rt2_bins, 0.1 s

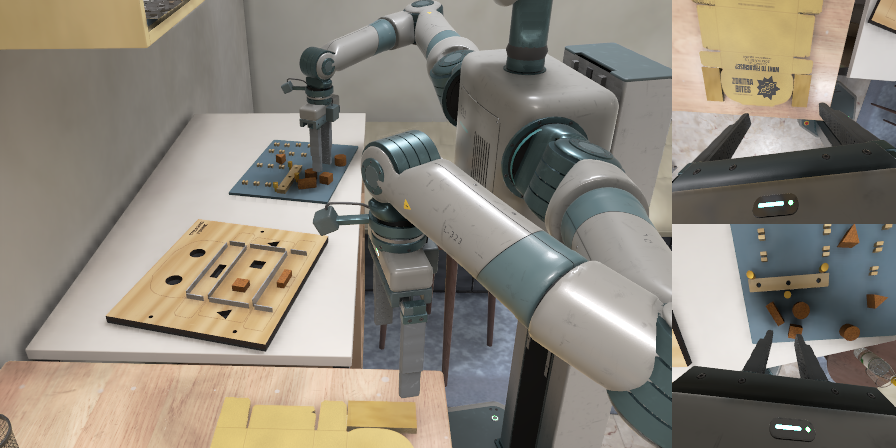R 332 -515 76, 0 1 -100, -58 -81 -1, 41. L 354 364 207, 0 0 -100, 0 -100 0, 128. Base. Camera 516 980 761, -12 -86 -50, -99 16 -3

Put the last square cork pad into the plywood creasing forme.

0 126 124 126 128 128 128 174 128 128 128 128 128 128 0 128 128 128
